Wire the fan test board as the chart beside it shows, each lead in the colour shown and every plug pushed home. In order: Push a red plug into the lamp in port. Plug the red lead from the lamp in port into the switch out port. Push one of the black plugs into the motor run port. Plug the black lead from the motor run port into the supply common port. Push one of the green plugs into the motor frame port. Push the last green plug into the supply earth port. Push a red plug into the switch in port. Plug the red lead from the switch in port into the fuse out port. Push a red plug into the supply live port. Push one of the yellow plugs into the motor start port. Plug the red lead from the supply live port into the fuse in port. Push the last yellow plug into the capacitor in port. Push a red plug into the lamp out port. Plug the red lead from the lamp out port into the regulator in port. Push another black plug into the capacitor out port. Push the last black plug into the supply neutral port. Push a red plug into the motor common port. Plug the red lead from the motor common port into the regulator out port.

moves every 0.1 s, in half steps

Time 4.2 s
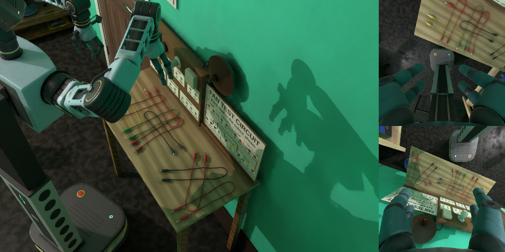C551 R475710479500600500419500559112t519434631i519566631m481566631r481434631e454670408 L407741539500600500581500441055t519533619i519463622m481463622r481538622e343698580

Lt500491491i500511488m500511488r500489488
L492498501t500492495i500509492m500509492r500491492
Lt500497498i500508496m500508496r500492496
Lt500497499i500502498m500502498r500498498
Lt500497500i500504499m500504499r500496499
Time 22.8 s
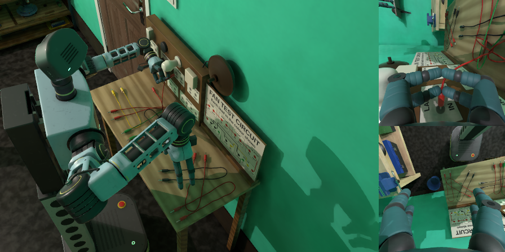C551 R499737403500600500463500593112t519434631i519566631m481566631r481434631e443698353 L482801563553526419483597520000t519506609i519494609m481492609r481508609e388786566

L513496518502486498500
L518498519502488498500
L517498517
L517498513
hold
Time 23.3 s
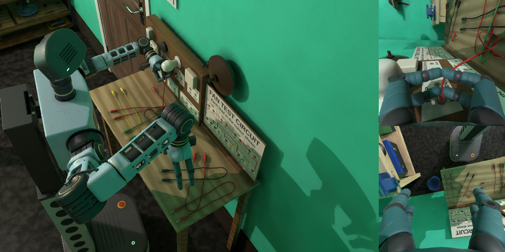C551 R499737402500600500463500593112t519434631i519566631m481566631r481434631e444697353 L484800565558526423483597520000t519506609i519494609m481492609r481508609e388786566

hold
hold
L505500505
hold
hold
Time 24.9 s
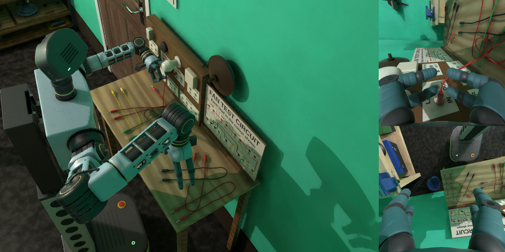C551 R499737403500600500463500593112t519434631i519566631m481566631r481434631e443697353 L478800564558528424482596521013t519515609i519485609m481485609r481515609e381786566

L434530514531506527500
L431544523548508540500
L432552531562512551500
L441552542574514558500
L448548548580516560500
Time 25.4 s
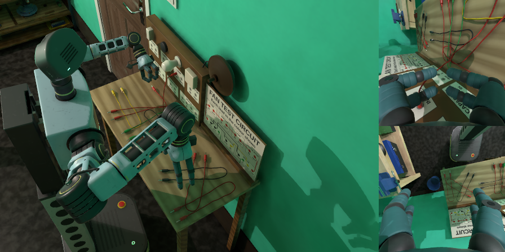C551 R499737403500600500463500593112t519434631i519566631m481566631r481434631e443697353 L465810570542565436461576552014t519515609i519485609m481485609r481515609e373775573

L459552554580514558500
L468560559577512553500
L478578559570512546500
L490592555560510540500
L499598549551508531500
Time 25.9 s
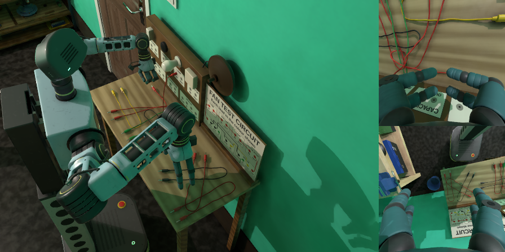C551 R499737403500600500463500593112t519434631i519566631m481566631r481434631e443697353 L459825582508597477449524583014t519515609i519485609m481485609r481515609e379769578

L507594539541508525500
L510578531530506517500
L512558520518504511500
L510538510
L507522505
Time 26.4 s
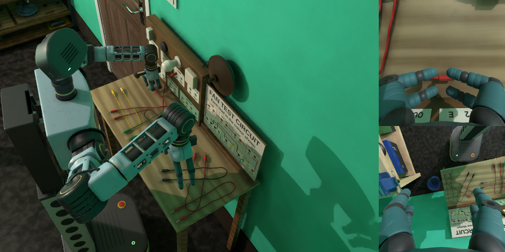C551 R500737403500600500463500593112t519434631i519566631m481566631r481434631e443697353 L460840589496600496451501587014t519515609i519485609m481485609r481515609e388775575

hold
L502504500502500500500
hold
L500500498
hold
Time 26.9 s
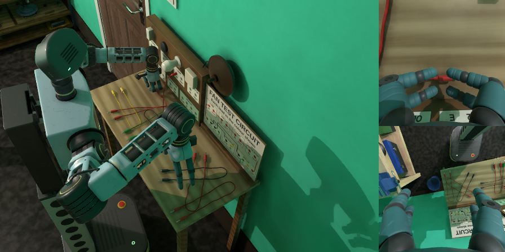C551 R499737403500600500463500593112t519434631i519566631m481566631r481434631e443697353 L461841590495600497451500587014t519515609i519485609m481485609r481515609e389775575

hold
L500504502500496500500t500495501i500505500m500505500r500495500
L505508507500494500500
L508516509500492500500t500495500i500505500m500505500r500495500
L508520509500492500500t500495500i500505500m500505500r500495500
L505524505t500495500i500505500m500505500r500495500
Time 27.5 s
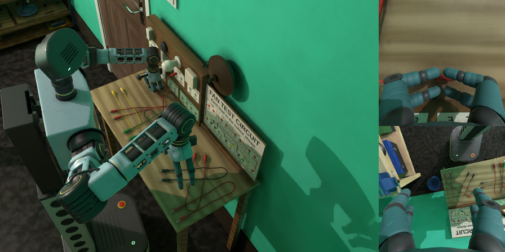C551 R500737403500600500463500593112t519434631i519566631m481566631r481434631e443697353 L462843591495600497448500585002t519509609i519490609m481491609r481510609e391776574

L500526502t500495500i500505500m500505500r500495500
L498520500502498498500t500499499i500502499m500502499r500499499
L496514499t500498498i500503498m500503498r500497498
L493506497t500498498i500504498m500503498r500497498
L491502494m500503498
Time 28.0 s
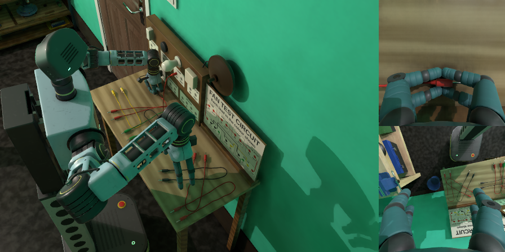C551 R499737403500600500463500593112t519434631i519566631m481566631r481434631e443698353 L462847591496600497446500584000t519506609i519493609m481494609r481507609e392778573

L481500487i500503498
L474498482
L472498483
L475498484i500502498
L482496489
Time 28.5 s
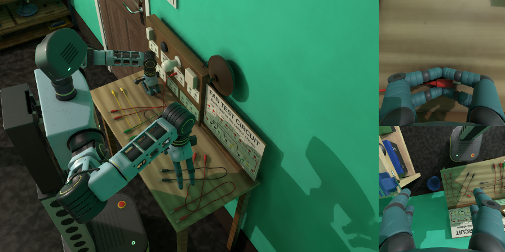C551 R499737403500600500463500593112t519434631i519566631m481566631r481434631e443697353 L458847588496600498446500584000t519506609i519493609m481494609r481506609e387777574

L488492492
L495480497t500499499m500502498
L500470500r500498498
L500466502i500502498
L502470502
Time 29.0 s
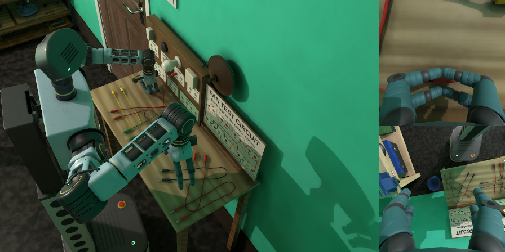C551 R500737403500600500463500593112t519434631i519566631m481566631r481434631e443697353 L457844588496600498446500584000t519506609i519493609m481494609r481506609e385775575

L500480500
Lt500499499
hold
Li500501499
hold
Lm500501499r500499499
L500498498500496500500t500501499i500500499m500500499r500500499
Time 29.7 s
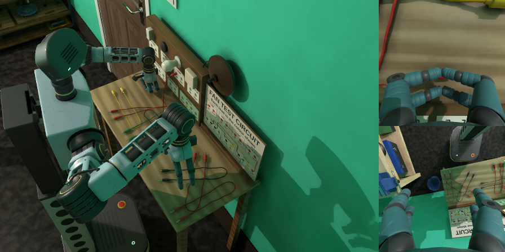C551 R499737403500600500463500593112t519434631i519566631m481566631r481434631e443697353 L457841588496600497446500584000t519506609i519493609m481494609r481507609e385774575

L499494496500488500500t500507500i500494500m500494500r500506500
L502488489500472500500t500513500i500488500m500487500r500512500
L503484483498452502500t500514501i500487501m500486501r500513501
L506480479498432502500m500490500
L509480474498414502500t500504500m500495500r500505500
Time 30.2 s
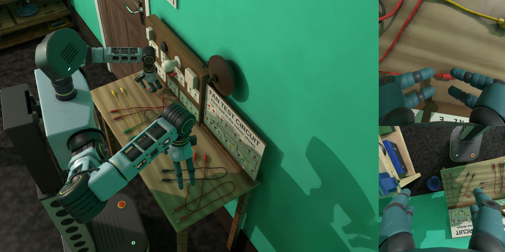C551 R499737403500600500463500593112t519434631i519566631m481566631r481434631e443697353 L458839585496600496425500566025t519521609i519480609m481480609r481519609e385775575

L513484473498402500500
L513490473498396500500
L514496475496394501500t500499500i500501500m500501500
L514502477496394501500
L513506481496400501500r500499500
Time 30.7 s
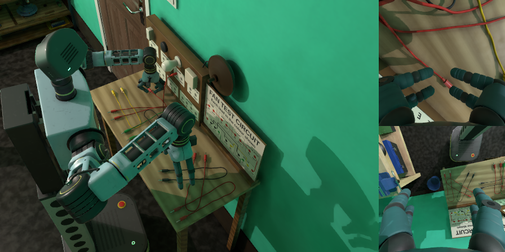C551 R499737403500600500463500593112t519434631i519566631m481566631r481434631e443697353 L461837580500600492400500500025t519520609i519480609m481480609r481521609e386779572

L510512488498412500500
L507518495498430498500
L502520502500452498500
L497518505500472498500
L495514507500486500500
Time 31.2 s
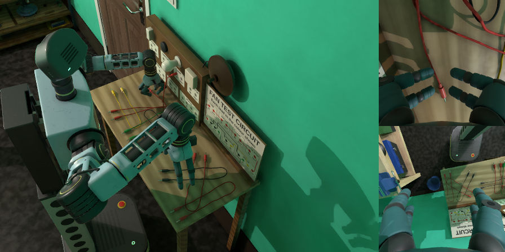C551 R500737403500600500463500593112t519434631i519566631m481566631r481434631e443697353 L462841580503600492408500460024t519520609i519480609m481480609r481520609e386783569

hold
hold
hold
hold
L501504504502488500500t500496500i500504500m500504500r500496500
L503508508502476498500t500498499i500503498m500503499r500497499
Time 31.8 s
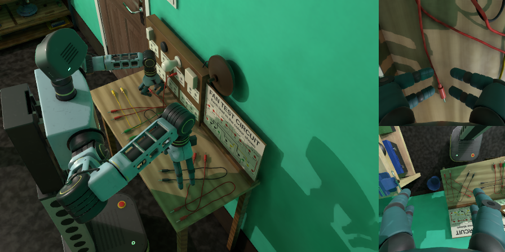C551 R500737403500600500463500593112t519434631i519566631m481566631r481434631e443697353 L462842580503600492409499458023t519519609i519481609m481481609r481519609e386784569

L504514511502464498500t500497500i500503500m500503500r500497500
L505520513500460498500t500499500i500503499m500502499r500498499
L504526511500468500500t500500501i500500501m500500501r500500501
L501526508500480500500t500499499i500502499m500503499r500497499
L500522502t500499500i500500501m500500501r500500501
